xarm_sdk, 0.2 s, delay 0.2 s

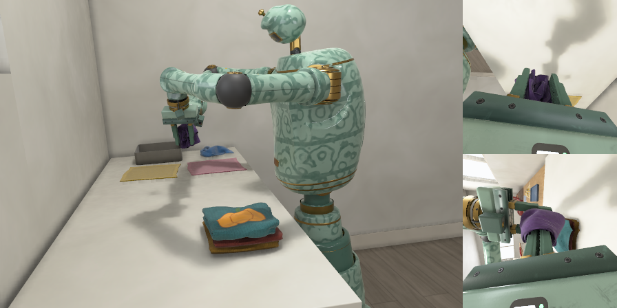R 466 19 1076, 22 92 -33, 27 -38 -89, 4. L 478 62 1050, -7 -30 -95, 97 -25 0, 39. Base. Camera 506 1372 1282, -13 -97 -22, -99 15 -6
right.set_servo_cartesian([466.4, 18.8, 1076.1, -110.2, -19.2, -6.5])
right.set_gripper_position(27)
left.set_servo_cartesian([478.4, 61.5, 1050.4, 179.7, 17.7, 75.5])
left.set_gripper_position(299)
base.move(0.0, 0.0, 0.0)

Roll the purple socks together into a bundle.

right.set_gripper_position(37)
left.set_servo_cartesian([477.7, 61.4, 1050.6, 179.5, 17.6, 75.5])
left.set_gripper_position(464)
base.move(0.0, -0.1, 0.0)
